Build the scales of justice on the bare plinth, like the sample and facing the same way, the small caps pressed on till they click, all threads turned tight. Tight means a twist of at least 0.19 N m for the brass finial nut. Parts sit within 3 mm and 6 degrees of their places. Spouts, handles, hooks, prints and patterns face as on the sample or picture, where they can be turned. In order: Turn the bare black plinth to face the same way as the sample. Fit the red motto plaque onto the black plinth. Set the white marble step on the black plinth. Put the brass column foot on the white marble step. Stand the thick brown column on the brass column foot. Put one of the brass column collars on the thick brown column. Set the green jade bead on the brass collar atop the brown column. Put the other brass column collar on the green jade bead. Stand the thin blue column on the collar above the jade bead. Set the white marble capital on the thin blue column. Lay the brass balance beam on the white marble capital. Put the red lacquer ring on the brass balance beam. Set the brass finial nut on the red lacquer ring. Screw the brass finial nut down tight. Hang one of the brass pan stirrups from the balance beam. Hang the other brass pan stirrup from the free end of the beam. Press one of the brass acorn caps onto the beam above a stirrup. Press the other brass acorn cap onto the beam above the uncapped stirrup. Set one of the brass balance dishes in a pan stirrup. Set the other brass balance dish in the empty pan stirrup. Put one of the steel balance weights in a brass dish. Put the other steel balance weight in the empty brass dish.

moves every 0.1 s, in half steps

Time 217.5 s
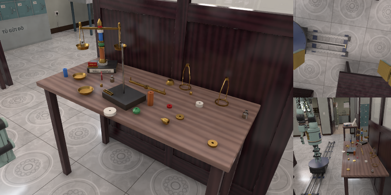C530 R411586344500600500583500444176e360398369

hold
B500498500
B500492501
B500485503
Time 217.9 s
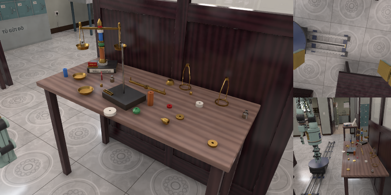C530 R413586343500600500583500444176e361398369

B500476505
B499468506
B499461506
B499455507
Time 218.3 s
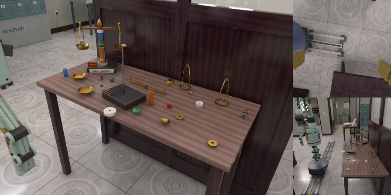C530 R425586338500600500584500446176e371398363

B499449509
B498444510
B498439511
B497435512
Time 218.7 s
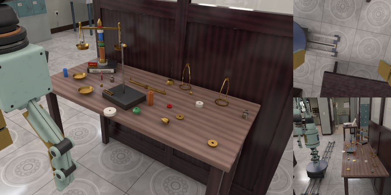C530 R443586330500600500585500448176e392398353

B496433512
B496431512
B495430512
B494429513
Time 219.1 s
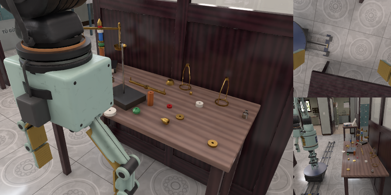C530 R473586318500600500587500451176e416398340

B494431512
B494433512
B493436511
B492439511
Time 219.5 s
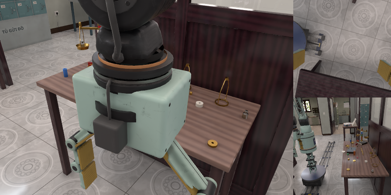C530 R497586307500600500589500454176e441398328

B493444510
B494449509
B494455508
B494462507
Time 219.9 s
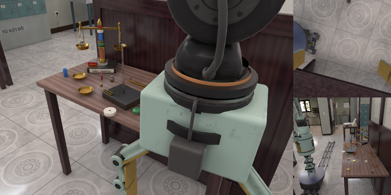C530 R516586300500600500590500457176e460398318

B495469506
B496476504
B497484503
B499492501
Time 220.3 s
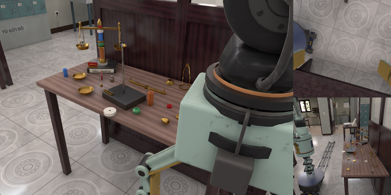C530 R524586296500600500591500458176e469398313

hold
hold
hold
hold
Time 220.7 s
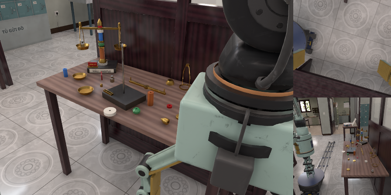C530 R524586296500600500591500458176e469398313

hold
R499500503500500500484
R495498519498504501500
R491498539496510502500
R484496565494518502500
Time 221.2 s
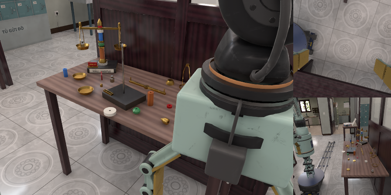C530 R523586300500600499589500455160e469397316

R479494587495524504500
R474492602493526505500
R473492609493528505500
R472494612494528507500
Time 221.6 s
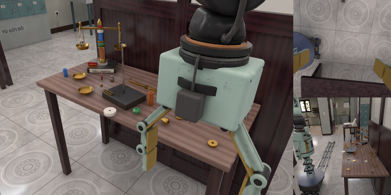C530 R518585320497600494579499439160e469394332

R472494612497530508500
R472494612497530508500
R472494612497530508500
R471494615498530510500
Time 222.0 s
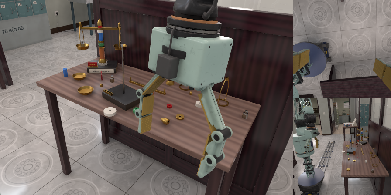C530 R512583343491599490564498423160e468393350

R473494614499530509500
R472494612499530509500
R470494613499530509500
R471494615502530510500
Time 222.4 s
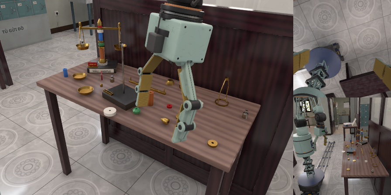C530 R506582367484598489546497411160e467394366

R473494614502530510500
R474494611502530510500
R473494614503530512500
R473492614505530511500
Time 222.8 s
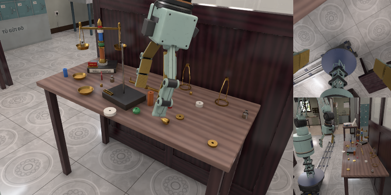C530 R500580391476597491526497404160e466396379

R473494614505530511500
R472494617505530511500
R472494617505532511500
R473492614507532510500
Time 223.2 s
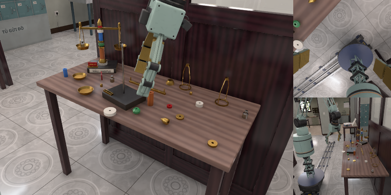C530 R495579414469595496505497400160e464398391

R473494614507532510500
R473494614507530512500
R473494616507530512500
R473492616508532509500
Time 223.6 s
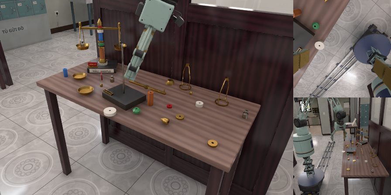C530 R489577438463593503484497401160e462401401

R475492615508532509500
R474492613508532509500
R473492616511532511500
R474492618511532511500
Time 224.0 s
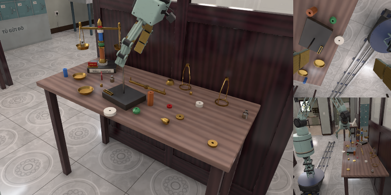C530 R483576462460591514463497407160e460403410

R475492615510532509500
R476494617510532509500
R474492613512532508500
R478492607512530508500
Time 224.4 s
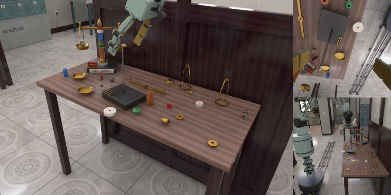C530 R478575482459588524446497416160e456406419

R480492596511526506500
R486494574511520504500
R491496550510514502500
R499496524507508501500
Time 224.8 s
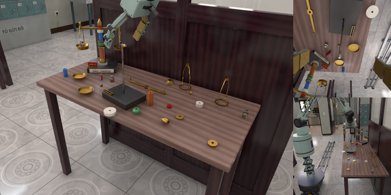C530 R473574501461586534433499426160e453407424

hold
R503498501
hold
hold
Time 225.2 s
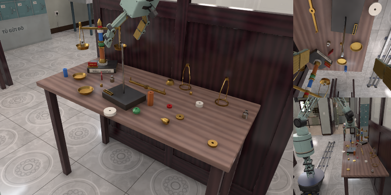C530 R473573502462585536432500427160e453407424

hold
R502502499
R500510500e502510499
R500520500e500520500
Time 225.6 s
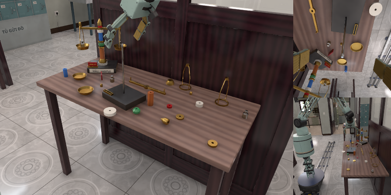C530 R474575502462585536432500427160e454408424

R500530500e500530500
R501538502e502538499
R500546500e503546501
R500554500e505550502
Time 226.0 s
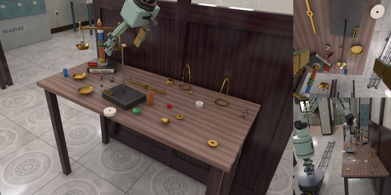C530 R474583502461585536432500427160e454415424

R500550500e503546501
R500546500e503544501
R500540500e500540500
R500540500e500540500
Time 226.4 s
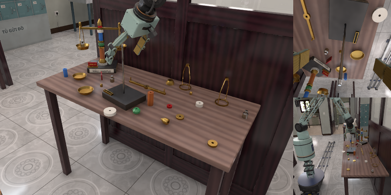C530 R474593502461585536432500427160e455425424

R500540500e499540498
R500542500e500542500
R500542500e499542498
R500542500e500542500
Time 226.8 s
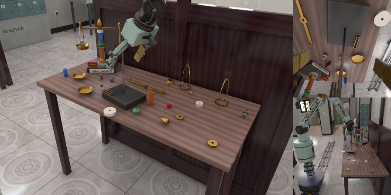C530 R474602502461585536432500427160e455434424

R500542500e500542500
R500540500e499540498
R500542500e499542498
R500542500e499542498
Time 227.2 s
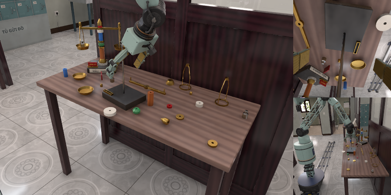C530 R474611502462585536432500427160e454442424

R500544500e500544500
R500542500e500542500
R500540500e500542500
R500542500e500542500
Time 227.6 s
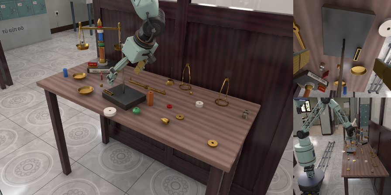C530 R474619502461585536432500427160e454451424

R500542500e499542498
R500544500e500544500
R500542500e500542500
R500538500e499540498
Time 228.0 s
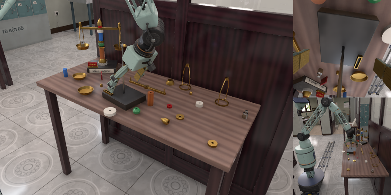C530 R474628502461585536432500427160e454460424

R500532500e496536495
R500522500e496526495
R500512500e497514497
hold
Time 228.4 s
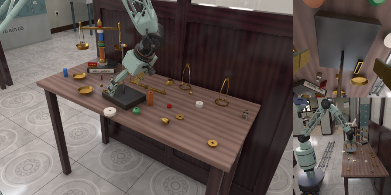C530 R473632502461585536431500427160e454466423

hold
hold
hold
R500516500
R500530500
